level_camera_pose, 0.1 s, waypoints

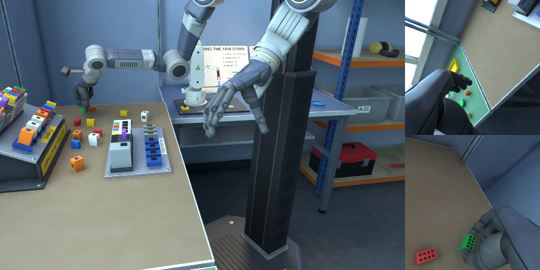R -458 397 1139, 0 100 1, -73 0 68, 10, tips 15 30 124, 16 66 125, 7 44 71, -10 40 63, -21 39 57. L 78 241 577, 8 92 -38, 98 0 19, 96, tips 15 12 123, 21 -106 124, 4 -106 125, -13 -107 122, -28 -104 102. Base. Camera 1244, 1 40 91, 100 -3 0
R386599535500600501427500568010t500500500i500500500m500500500r500500500l500500500 L520560394508592462598500519096t500500500i500500500m500500500r500500500l500500500 B500500500

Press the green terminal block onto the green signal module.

R388588532500600500428500569000t504533485i506466484m500500498r500500497l501501498 L520560394508592462598500520096
